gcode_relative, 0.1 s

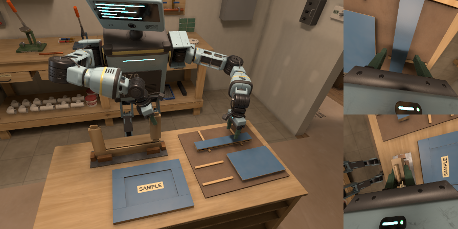R 441 33 215, -1 35 -94, 100 1 0, 19. L 475 463 95, 1 0 -100, -100 -4 -1, 73. Base. Camera 1208 -77 869, -76 20 -62, 22 97 3

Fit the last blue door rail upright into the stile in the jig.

T1 G91 G1 X0.0 Y0.0 Z0.0 A0.0 B0.0 C0.0 S0.0
T2 G91 G1 X0.6 Y0.9 Z-0.3 A0.3 B0.2 C0.1 S72.5
